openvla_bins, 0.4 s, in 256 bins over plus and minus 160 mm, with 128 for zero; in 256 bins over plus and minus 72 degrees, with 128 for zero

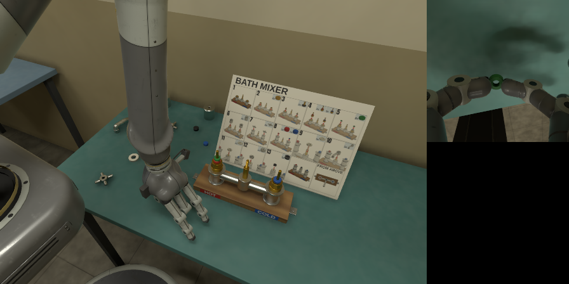R -119 186 692, 5 75 66, 80 37 -48, 11, tips 0 -20 158, 30 97 175, 0 14 160, -30 99 175. Camera 661, 1 -71 -70

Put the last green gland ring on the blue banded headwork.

187 111 96 129 118 118 0 128 128 128 128 127 128 128 128 128 128 128 128
